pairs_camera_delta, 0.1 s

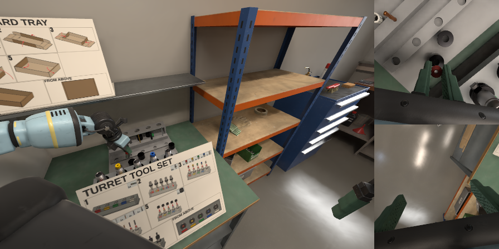R 360 194 245, -1 81 58, -87 -30 40, 110. L -296 130 657, 11 66 74, 88 27 -38, 18. Base. Camera 603, 0 -81 -58

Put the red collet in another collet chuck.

R: position x=+0 y=+0 z=+0 | L: position x=+15 y=-1 z=-25 rotation rx=-2.5 ry=+17.0 rz=+14.1 grip=-18 | base forward=+0 left=+0 turn_left=+0.0
